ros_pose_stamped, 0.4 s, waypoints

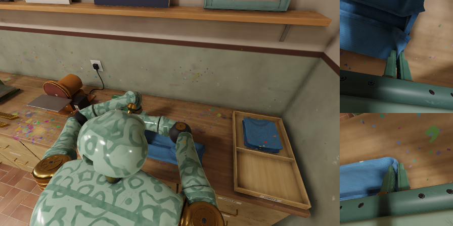R 398 169 27, 0 -5 -100, -1 100 -5, 7. L 526 168 30, -9 -8 -99, 0 100 -8, 5. Base. Camera -14 -197 738, 69 23 -68, 30 -95 -1
right_pose: {position: {x: 0.3980, y: 0.1692, z: 0.0266}, orientation: {x: 0.007, y: -1.000, z: 0.026, w: 0.001}}
right_gripper: {position: 0.0070}
left_pose: {position: {x: 0.5263, y: 0.1678, z: 0.0304}, orientation: {x: 0.001, y: -0.998, z: 0.039, w: 0.045}}
left_gripper: {position: 0.0048}
base: {forward: 0.0000, left: 0.0000, turn_left: 0.000}

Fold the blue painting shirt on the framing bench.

right_pose: {position: {x: 0.3967, y: 0.1519, z: 0.0638}, orientation: {x: 0.007, y: -1.000, z: -0.012, w: 0.001}}
right_gripper: {position: 0.0079}
left_pose: {position: {x: 0.5245, y: 0.1505, z: 0.0694}, orientation: {x: 0.001, y: -0.999, z: 0.015, w: 0.047}}
left_gripper: {position: 0.0023}
base: {forward: 0.0000, left: 0.0001, turn_left: 0.000}
